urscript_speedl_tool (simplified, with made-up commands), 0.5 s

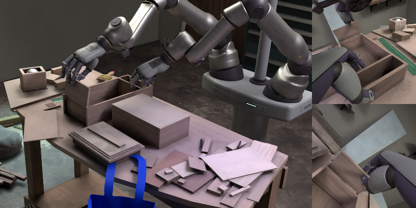R -259 644 1552, -38 92 -6, -62 -30 -72, 1, tips 21 63 128, 25 82 141, 5 80 142, -16 99 134. L -32 715 1686, -25 93 28, 82 5 58, 53, tips 17 -14 137, 26 -85 138, 6 -82 138, -11 -27 70. Camera 790, 2 42 91, 100 -4 0

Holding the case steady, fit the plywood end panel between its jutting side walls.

right: speedl(in_tool([-0.001, -0.002, 0.012, 0.00, 0.06, 0.01]), a=5)
right: rq_move(255)
right: set_thumb([0.000, 0.000, 0.000])
right: set_index([0.000, 0.000, 0.000])
right: set_middle([0.000, 0.000, 0.000])
right: set_ring([0.000, 0.000, 0.000])
left: speedl(in_tool([0.000, 0.000, 0.000, 0.00, 0.00, 0.00]), a=5)
left: rq_move(163)
left: set_thumb([0.000, 0.000, 0.000])
left: set_index([0.000, 0.000, 0.000])
left: set_middle([0.000, 0.000, 0.000])
left: set_ring([0.000, 0.000, 0.000])
